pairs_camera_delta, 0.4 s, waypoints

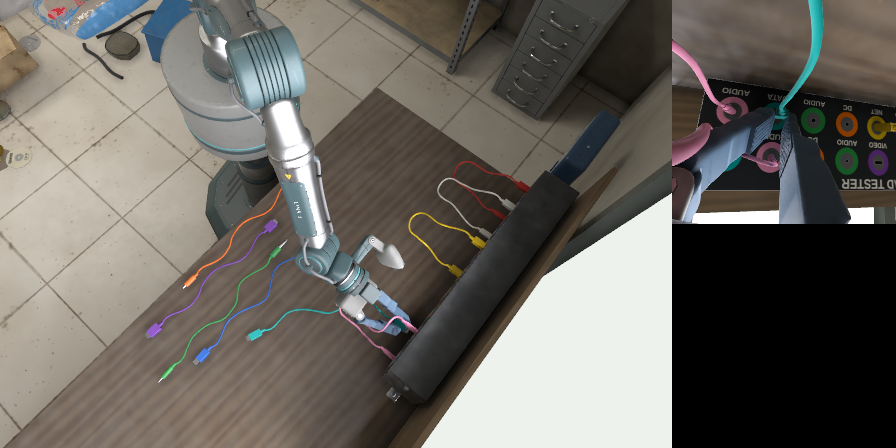R 143 212 1003, 73 63 27, 61 -78 16, 13. Base. Camera 1067, 1 -38 -92

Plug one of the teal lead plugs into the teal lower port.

position x=+3 y=+3 z=-1 rotation rx=-0.1 ry=+0.0 rz=+0.1 grip=-13 | base forward=+0 left=+1 turn_left=+0.0
